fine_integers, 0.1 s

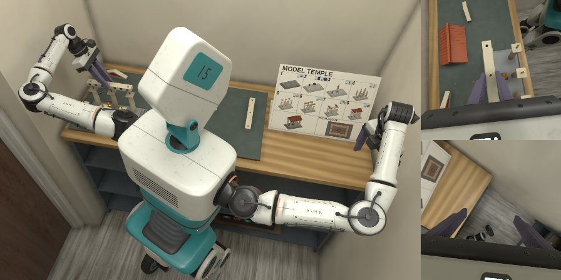R 442 -492 1119, 7 -6 -100, -64 -76 0, 128. L 251 565 1053, 18 -40 -90, -91 -41 0, 26. Base. Camera -369 -391 2030, 51 34 -79, 57 -82 2
44162,-49153,111921,29173,-10661,1391,12800,25130,56469,105276,23899,-15428,5483,2578,0,0,0

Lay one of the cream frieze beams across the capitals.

44156,-49169,111916,29174,-10663,1392,12800,25128,56469,104875,23899,-15439,5500,1427,-7,0,-3
